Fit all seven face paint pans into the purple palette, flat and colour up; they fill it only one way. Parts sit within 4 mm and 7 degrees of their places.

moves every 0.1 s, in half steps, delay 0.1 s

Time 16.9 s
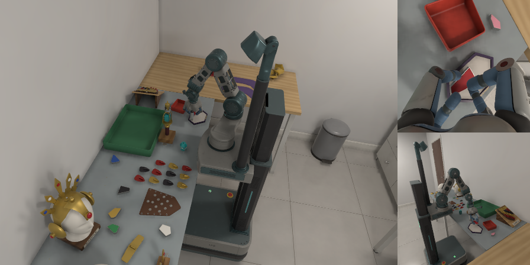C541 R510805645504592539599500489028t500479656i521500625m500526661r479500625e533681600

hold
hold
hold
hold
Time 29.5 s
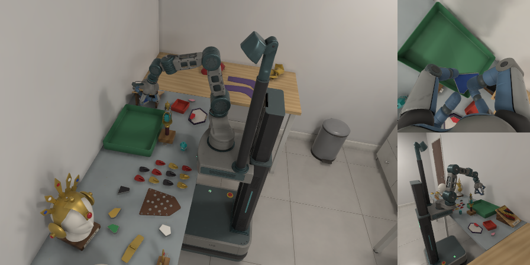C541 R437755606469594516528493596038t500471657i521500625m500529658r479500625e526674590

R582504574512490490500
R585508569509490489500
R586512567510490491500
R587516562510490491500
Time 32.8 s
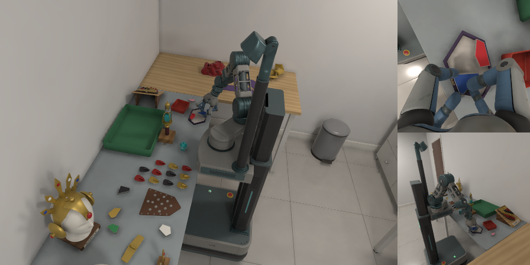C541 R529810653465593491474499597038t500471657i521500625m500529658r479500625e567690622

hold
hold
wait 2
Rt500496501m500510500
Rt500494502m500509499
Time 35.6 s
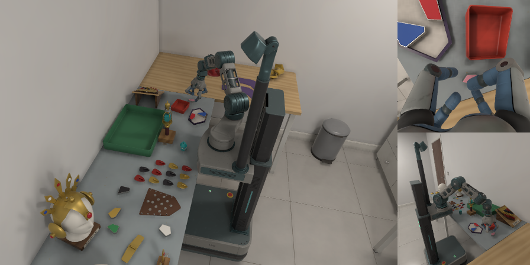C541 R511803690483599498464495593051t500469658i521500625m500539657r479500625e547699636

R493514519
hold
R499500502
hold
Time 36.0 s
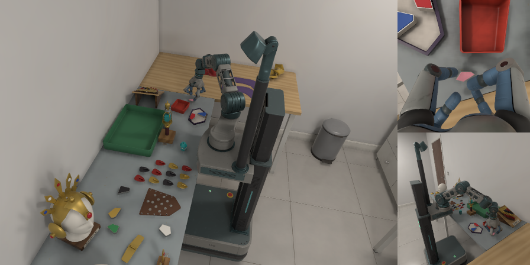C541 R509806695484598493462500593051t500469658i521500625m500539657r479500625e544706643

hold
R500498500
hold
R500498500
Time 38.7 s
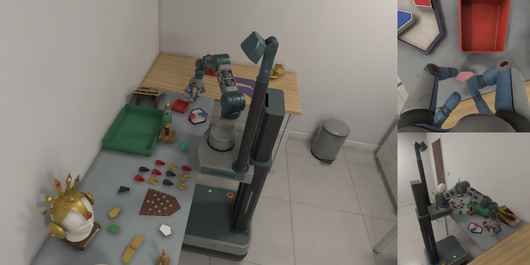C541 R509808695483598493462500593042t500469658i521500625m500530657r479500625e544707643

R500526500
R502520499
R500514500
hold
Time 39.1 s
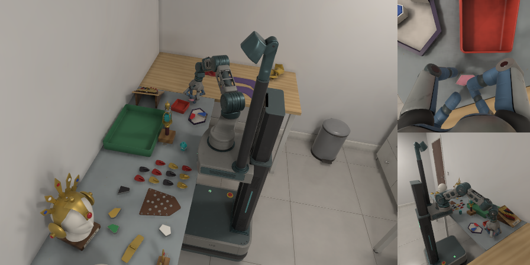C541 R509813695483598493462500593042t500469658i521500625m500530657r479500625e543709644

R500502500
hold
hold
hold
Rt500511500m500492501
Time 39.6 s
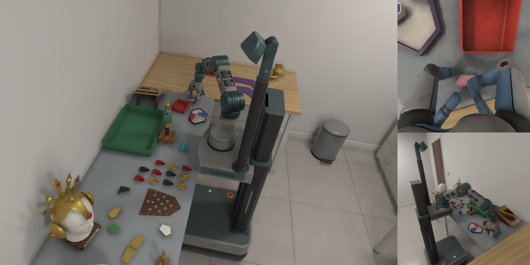C541 R509813696483598493463500593042t500469658i521500625m500530657r479500625e543710644

hold
Rm500491500
hold
Rm500496499
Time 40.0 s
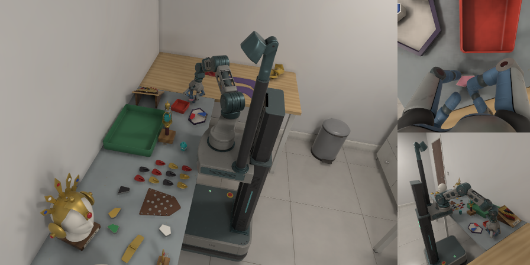C541 R509813696483598494463500593024t500479658i521500625m500522658r479500625e543710644

Rt500502499m500494499
Rt500503498m500492498
Rm500491497
Rt500504497m500491496
Rt500505497m500491495
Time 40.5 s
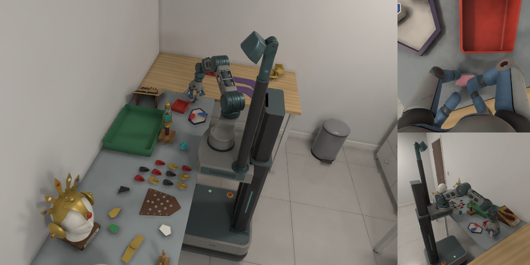C541 R509813696483598494463500593022t500479658i521500625m500520658r479500625e543710644

hold
hold
R500482500
R501464496500504500500
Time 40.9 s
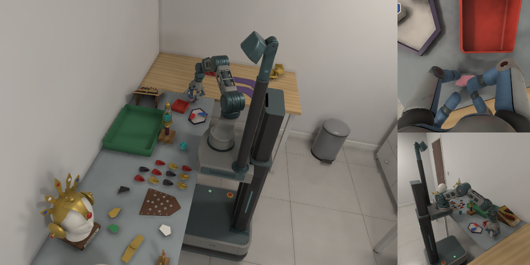C541 R509813695483598493463500593022t500479657i521500625m500520657r479500625e543710644

R505454480505526496500
R509456460513550494500
R514464442526564495500e512416411
R519476430532568497500
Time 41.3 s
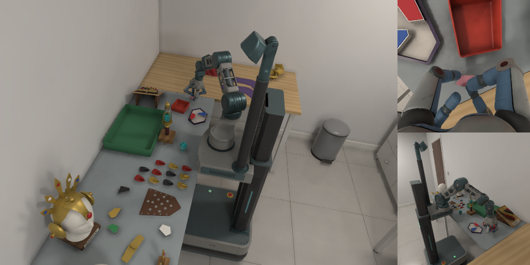C541 R510804690485599504486494599022t500479657i521500625m500520657r479500625e544700637

R524484424526568503500
R525490422513570509500
R526496419502572514500
R526498417496574516500
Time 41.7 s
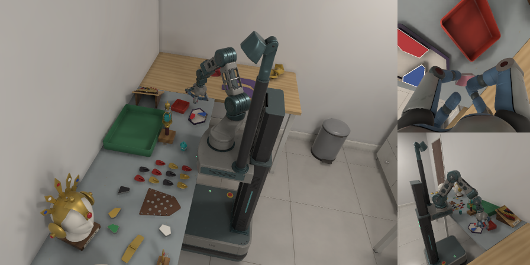C541 R515801675490596526536479591022t500479657i521500625m500520657r479500625e547686619

R526500417492576517500
R526504417490576517500
R527506421487574514500e515486464
R524508426482572511500
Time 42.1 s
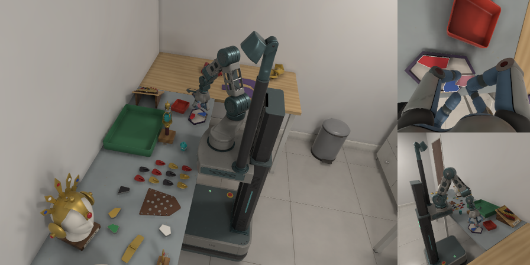C541 R521801658492596526580490559022t500479657i521500625m500520657r479500625e549679609

R523510431481568508500
R517514437485564504500e505500482
R514520448492554502500e503510482
R512520463499542502500e502512485
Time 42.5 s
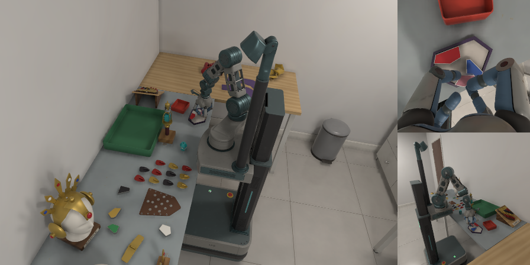C541 R526804644498598518599499515022t500479657i521500625m500520657r479500625e551678604

R505514482501522502500e500506492
R501504496498508501500e500502500
R500500500e502502501
hold
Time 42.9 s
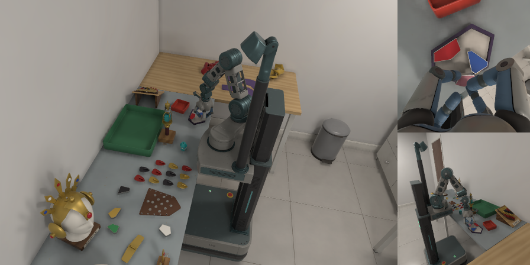C541 R527806640500598518600500500022t500479657i521500625m500520657r479500625e551679602

hold
hold
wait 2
R500506500504500499500
R500512500506502500500
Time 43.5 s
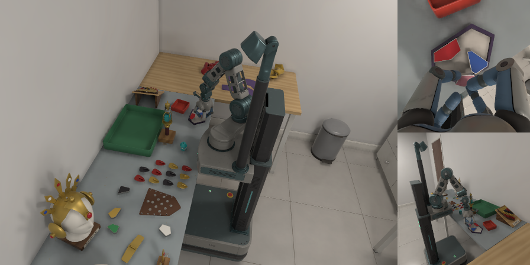C541 R527806640500598518600500501022t500479657i521500625m500520657r479500625e552680602

R499516498
R499518498
R500516500
R500510500
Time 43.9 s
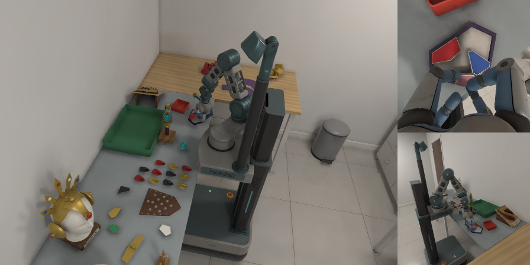C541 R527810640500598520600500500022t500479657i521500625m500520657r479500625e549681603

R500504500
hold
hold
hold
hold
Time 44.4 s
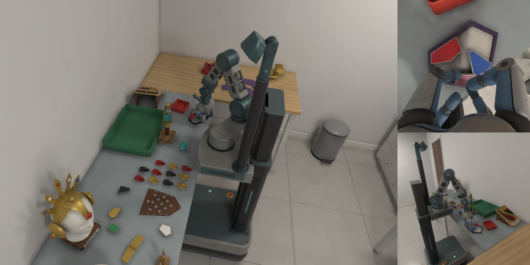C541 R527811640500598520600500500022t500479657i521500625m500520657r479500625e548682604

Rt500494501m500508499
Rt500491502
Rt500490502m500508499
Rt500499500m500507500
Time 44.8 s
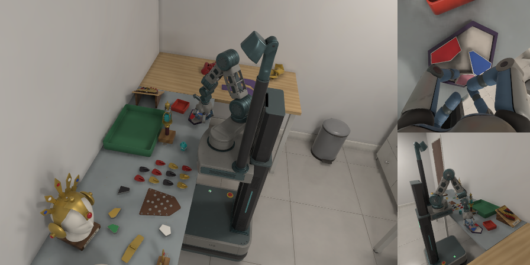C541 R527811640500598520600500500034t500472658i521500625m500526656r479500625e548682604

Rt500504499m500503501
Rt500506499m500500501
hold
hold
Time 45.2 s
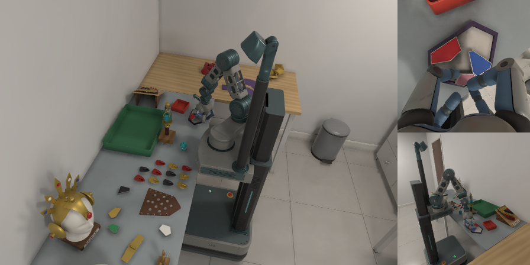C541 R527811640500598520600500500035t500475658i521500625m500529657r479500625e548682604

hold
R500484500
R500466500
R500450500
R500444500
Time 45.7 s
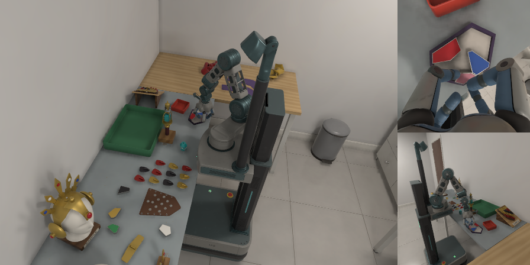C541 R527807640500598520600500500034t500476657i521500625m500529657r479500625e550680602

R500448500
R500458500
R500476500
hold
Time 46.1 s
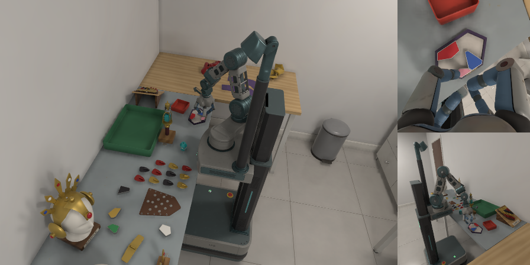C541 R527797640500598520600500500034t500476657i521500625m500529657r479500625e557675596

hold
hold
B496500500
B485500500
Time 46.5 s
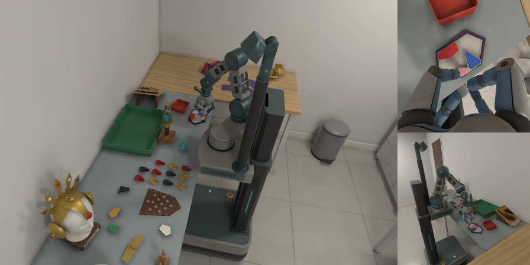C541 R527796640500598520600500500034t500476657i521500625m500529657r479500625e558675595

B474500500
B473500500
B484500500
hold
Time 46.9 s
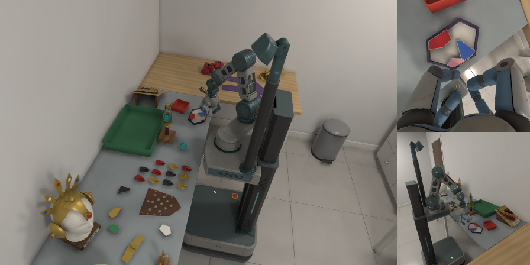C541 R537795638500598520600500500034t500476657i521500625m500529657r479500625e567675594

hold
hold
hold
hold
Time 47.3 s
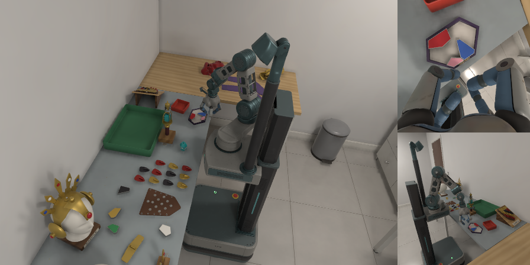C541 R537796638500598520600500500034t500476657i521500625m500529657r479500625e568675593

R493486490499490498500
R486472479499476498500
R476456467499464496500
R469446457500454494500
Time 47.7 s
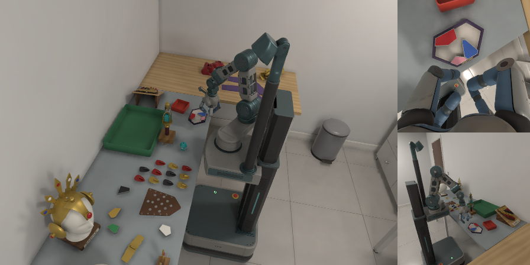C541 R535792636499598520599499511034t500476657i521500625m500529657r479500625e569674591

R458436443502442493500
R449430432503432495500
R442430423505426494500e547496461
R438436416507424496500e540500472
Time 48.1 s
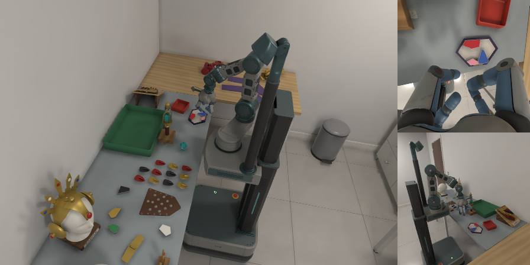C541 R525778623494598521585494553034t500476657i521500625m500529657r479500625e578671582

R436442408510422497500e532500489
R432448409510422499500e522500512
R429456408510424499500e507502525
R430462404508424500500
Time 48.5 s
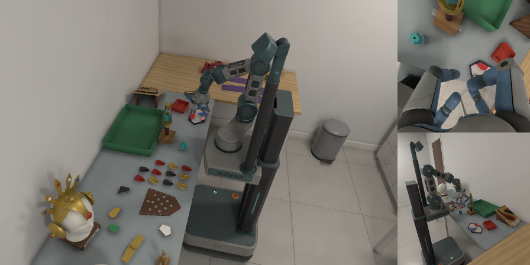C541 R512766604483596522543487589034t500476657i521500625m500529657r479500625e586671580

R428468402508422498500
R426472403507422496500
R426480403507424494500e432498532
R425484401507424496500e418500534
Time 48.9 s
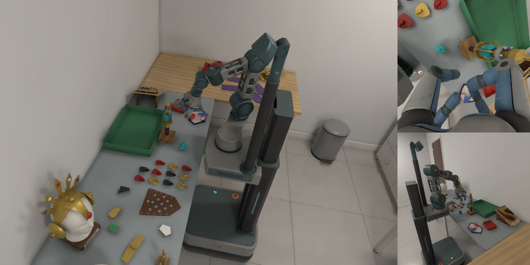C541 R496759583475595516488481597034t500476657i521500625m500529657r479500625e580671586

R423488402508424498500e411500522
R423492402510424499500
R425498399510424499500
R425502401511424501500
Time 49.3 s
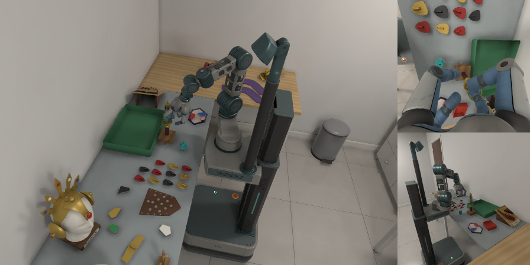C541 R480757562471595507438476575034t500476657i521500625m500529657r479500625e561671590

R423506402513424500500
R423510402513424502500
R425518401514424504500
R426522403514424506500
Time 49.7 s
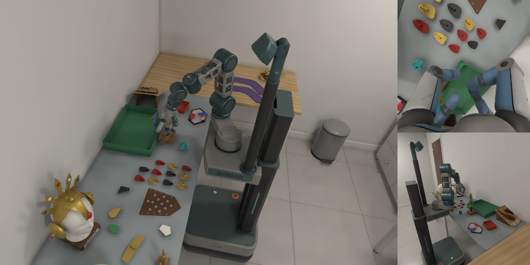C541 R464759541469595499409471528034t500476657i521500625m500529657r479500625e542671581

R426526403516424506500
R426532403516424506500
R429538406520426505500
R429544408524428505500
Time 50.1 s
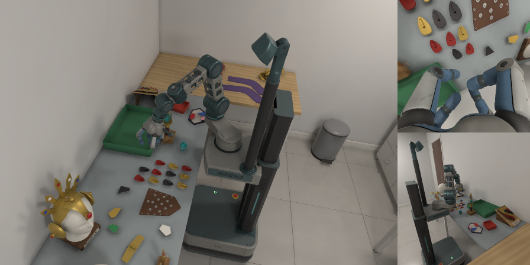C541 R449765520469595493409468472034t500476657i521500625m500529657r479500625e523674568

R430552410526428505500e417544414
R433560413528428504500e420550411
R440570422529428506500e426552411
R443578425528428509500e436552417
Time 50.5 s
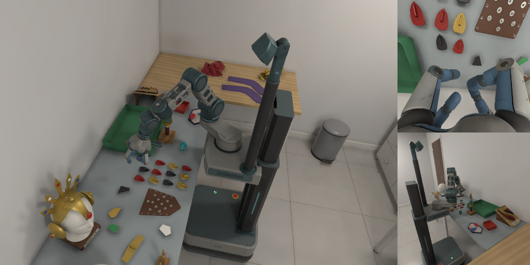C541 R435776501470595496438477425034t500476657i521500625m500529657r479500625e505683550

R452584437526432509500e445558425
R463586450523438508500
R474582468519446507500
R482574480516454506500
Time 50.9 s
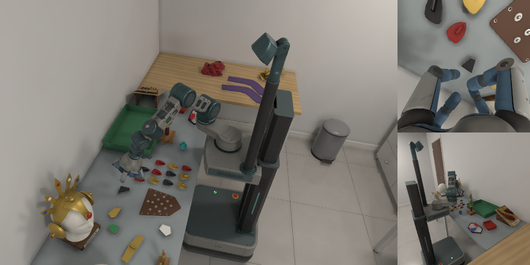C541 R426794488467594498482492402033t500476657i521500625m500529657r479500625e492695533

R491560492512464507500
R495546497508472506500
R500524500505484503500
R501508502
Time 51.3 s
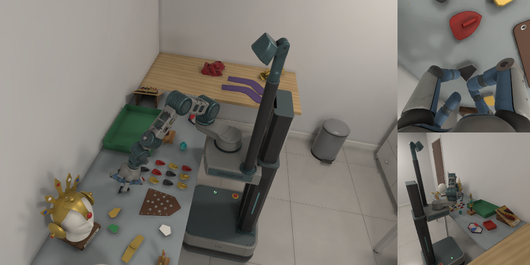C541 R424806486464593497507500400033t500476657i521500625m500529657r479500625e488701528

hold
hold
Rt500487500m500508500
hold
hold
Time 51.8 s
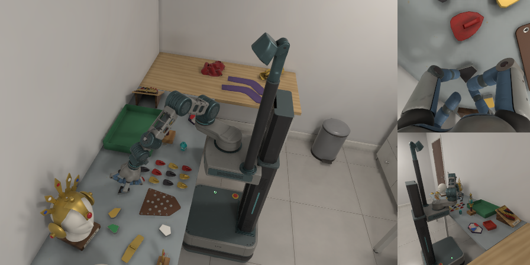C541 R424806486464593498508500400038t500473658i521500625m500530657r479500625e488702527

Rt500497500
hold
hold
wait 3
R500512500
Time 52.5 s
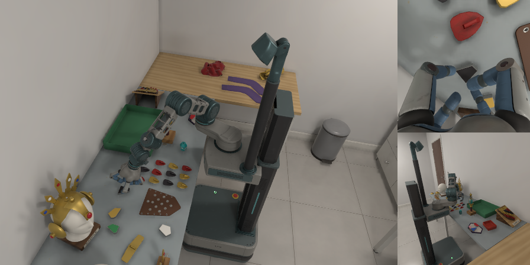C541 R424806486464593498507500400054t500463658i521500625m500536657r479500625e488702527

R502524499
R502530499
R500528500
R498520501498500501500
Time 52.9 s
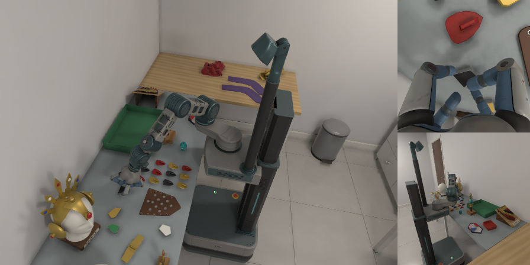C541 R424811486464593498508500400054t500463658i521500625m500536657r479500625e487704526

R500514500
hold
hold
hold
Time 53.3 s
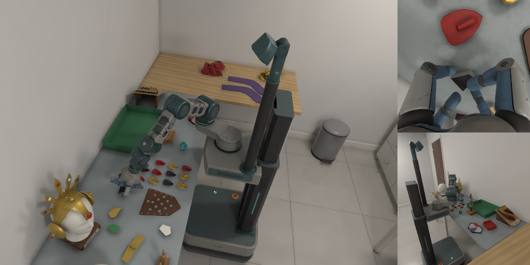C541 R424813486464593497508500400054t500463658i521500625m500536657r479500625e486706525

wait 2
Rt500513500m500491501
hold
Rm500490500
hold
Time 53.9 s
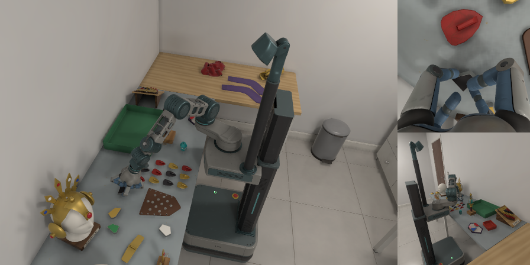C541 R424813486464593497508500400036t500474658i521500625m500529658r479500625e486706525

Rm500493499
Rt500502499m500491498
Rt500503499m500488497
Rt500505498m500487496
Rt500507497m500486495
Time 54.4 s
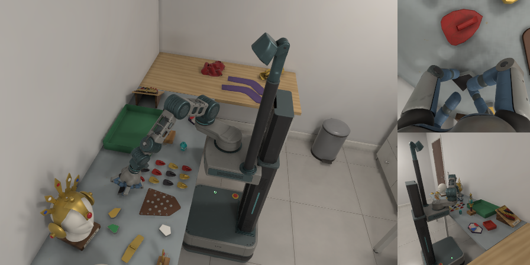C541 R424813486464593497508500400032t500474658i521500625m500525659r479500625e486706525

Rt500509496m500486494
hold
hold
R500482500
R501460502498504499500
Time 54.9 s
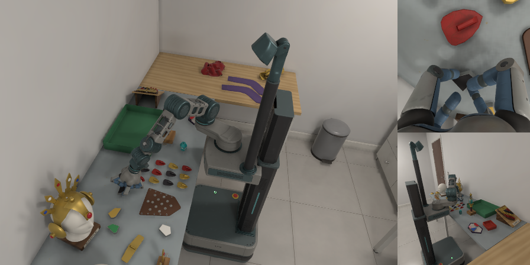C541 R424813486464593497508500400031t500474658i521500625m500525659r479500625e486706526

R503438503493518498500
R507422508486532494500
R517404516479544492500e532452551
R527392530474552491500
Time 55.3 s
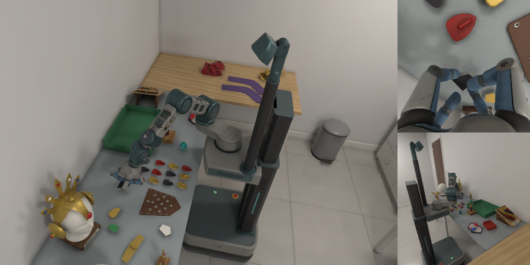C541 R424801487466594496495494400031t500474658i521500625m500525659r479500625e489699530

R542392544474558491500
R554400555474560489500
R562412569476560490500
R567422580477562492500
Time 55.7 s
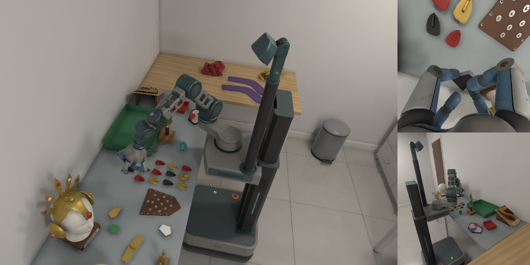C541 R433780495469595491456478413031t500474658i521500625m500525659r479500625e500686545

R573434585479562494500
R576444590481562493500
R576454597484562494500
R575460599486562496500
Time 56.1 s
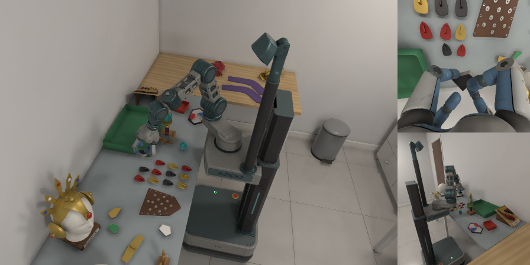C541 R447765512468594490423469445031t500474658i521500625m500525659r479500625e518676563

R573468601490564495500
R574474603490564495500
R573480608490564495500
R573484608490564495500e593496554
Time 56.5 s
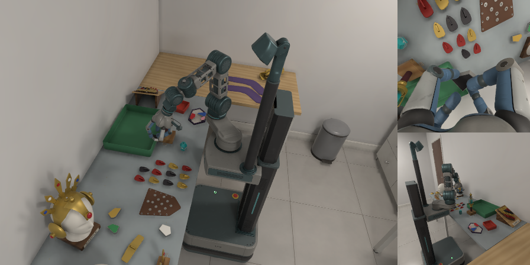C541 R463758534468594496406467488031t500474658i521500625m500525659r479500625e536671579

R571488608491564496500
R569492609493564498500
R566496612493566498500
R564502613495566497500
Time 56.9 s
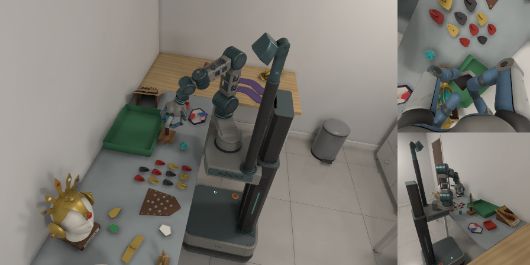C541 R477755557469595504411469534031t500474658i521500625m500525659r479500625e556671590

R564506613496564499500
R560508612496564501500
R558512614496566501500
R556516615496564501500
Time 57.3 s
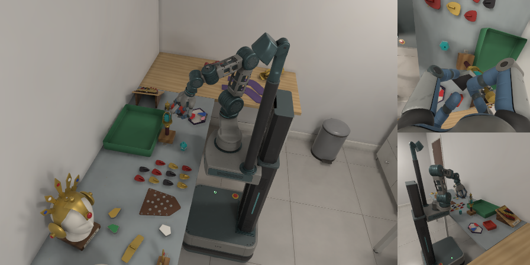C541 R491756581473595513436472572031t500474658i521500625m500525659r479500625e573672593

R554522613497564503500e543498462
R552526614497564505500e524492453
R552530614492564502500e500490458
R548534615485562500500
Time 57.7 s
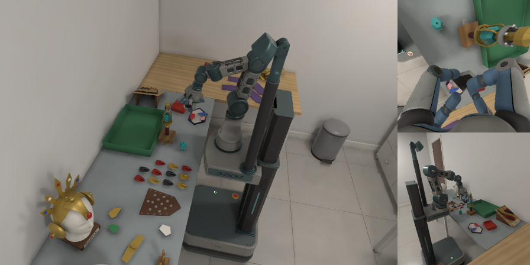C541 R502760605479595521477474594031t500474658i521500625m500525659r479500625e582672586

R542538617474562495500
R540542615462562490500
R538550616458564485500
R536560617459564481500
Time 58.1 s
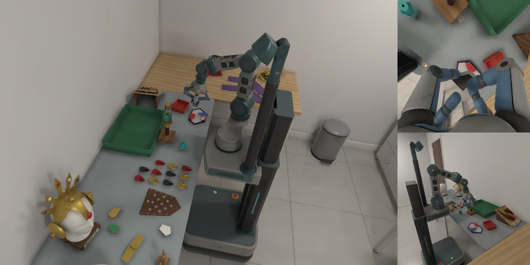C541 R512768629491599510521493597031t500474658i521500625m500525659r479500625e571671587

R530570610462562478500
R528578602468562476500
R522584589476560474500
R517586572482554474500
